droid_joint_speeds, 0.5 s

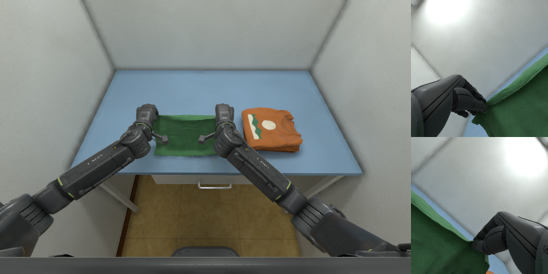R joints 23 15 -46 96 -34 -53 63, 601 -51 977, 61 0 -79, 79 0 61, 0, tips 12 33 105, 14 43 105, 4 40 106, -10 38 102, -23 40 92. L joints 26 41 -51 102 -25 -47 78, 602 192 975, 61 1 -79, -79 0 -61, 0, tips 12 -33 106, 17 -45 106, 4 -44 108, -10 -38 102, -24 -40 92. Torso joints 839. Base. Head 0 54. Camera 126 1 1498, 58 0 -82, 0 -100 0

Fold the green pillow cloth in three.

[0.02, 0.00, 0.01, -0.01, 0.02, 0.00, -0.01, 1.00, 0.000, 0.000, 0.000, 0.000, 0.000, 0.000, 0.000, 0.000, 0.000, 0.000, 0.000, 0.000, 0.000, 0.000, 0.000, 0.02, 0.00, 0.00, -0.01, 0.02, 0.00, -0.01, 1.00, 0.000, 0.000, 0.000, 0.000, 0.000, 0.000, 0.000, 0.000, 0.000, 0.000, 0.000, 0.000, 0.000, 0.000, 0.000, 0.000, 0.000, 0.000, 0.000, 0.00, 0.00]
